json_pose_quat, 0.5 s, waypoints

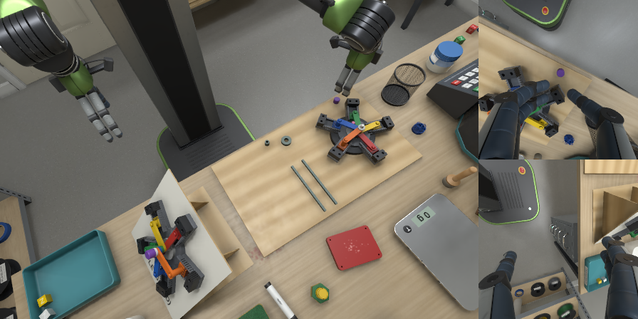R 191 -221 190, 29 0 -96, 96 0 29, 126, tips 0 -75 146, 12 74 147, -12 74 147. L 380 387 95, 2 -5 -100, -36 93 -6, 27, tips 0 22 145, 12 -21 147, -12 -22 147. Base. Camera 685 -86 697, -40 15 -90, 50 86 -8
{"right": {"position": [0.191, -0.221, 0.190], "rotation": [0.105, 0.700, 0.699, 0.106], "gripper": 0.126, "thumb": [0.000, -0.075, 0.146], "index": [0.012, 0.074, 0.147], "middle": [-0.012, 0.074, 0.147]}, "left": {"position": [0.380, 0.387, 0.095], "rotation": [0.005, -0.185, 0.982, -0.027], "gripper": 0.027, "thumb": [0.000, 0.022, 0.145], "index": [0.012, -0.021, 0.147], "middle": [-0.012, -0.022, 0.147]}, "base": [0.000, 0.000, 0.000]}

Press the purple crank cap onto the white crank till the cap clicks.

{"left": {"position": [0.364, 0.392, 0.052], "rotation": [0.006, -0.191, 0.981, -0.024], "index": [0.012, -0.022, 0.147]}}
